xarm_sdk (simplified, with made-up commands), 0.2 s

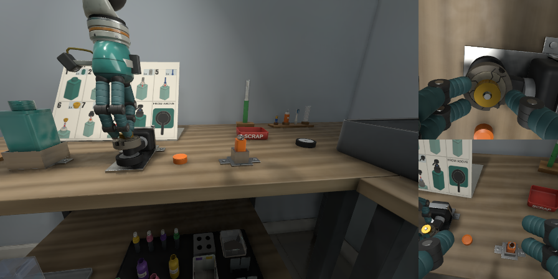R 408 100 298, 58 49 -65, 65 -76 0, 62, tips 0 -40 145, 12 39 146, -12 39 146. L 384 314 84, 1 1 -100, 84 54 1, 31, tips 0 24 146, 12 -23 147, -12 -23 147. Base. Head 24 17. Camera 180 38 147, 88 39 -29, 40 -91 0
right.set_servo_cartesian([407.5, 99.5, 298.0, -179.8, -49.6, 40.2])
right.set_gripper_position(418)
right.move_thumb(0.0, -40.3, 145.2)
right.move_index(11.5, 38.7, 146.4)
right.move_middle(-11.5, 38.7, 146.4)
left.set_servo_cartesian([383.8, 314.5, 83.5, 179.3, -0.4, 122.7])
left.set_gripper_position(207)
left.move_thumb(0.0, 24.4, 145.6)
left.move_index(11.5, -23.3, 147.0)
left.move_middle(-11.5, -23.4, 146.7)
base.move(0.0, 0.0, 0.0)
head.move(23.8, 16.6)

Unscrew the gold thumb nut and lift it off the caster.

right.set_servo_cartesian([407.5, 99.5, 298.1, -179.8, -49.6, 40.2])
right.move_thumb(0.0, -40.0, 145.2)
right.move_index(11.5, 38.5, 146.5)
right.move_middle(-11.5, 38.5, 146.5)
left.set_servo_cartesian([383.9, 314.5, 74.5, 179.3, -0.4, 113.7])
left.set_gripper_position(208)
left.move_thumb(0.0, 24.7, 145.7)
left.move_index(11.5, -23.7, 147.0)
left.move_middle(-11.5, -23.6, 147.1)
base.move(0.1, 0.0, 0.0)
